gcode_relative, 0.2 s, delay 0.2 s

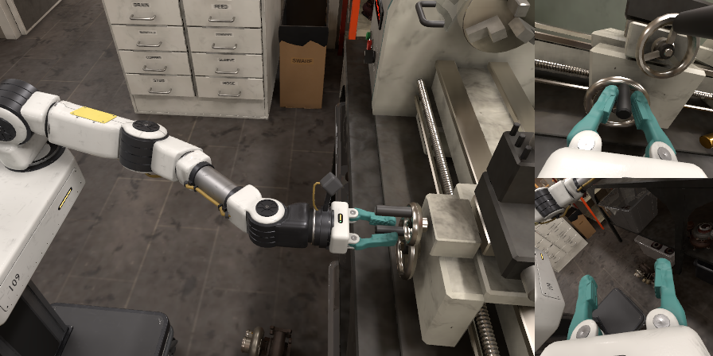R 309 -323 999, 48 78 -39, 80 -58 -17, 72. L 785 -17 1028, 100 1 0, 1 -100 -6, 15. Camera 655 -459 1571, -10 71 -70, 99 11 -3

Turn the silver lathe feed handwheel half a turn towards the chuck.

T2 G91 G1 X-0.2 Y-5.9 Z-4.1 A14.8 B0.1 C-0.2 S0.0
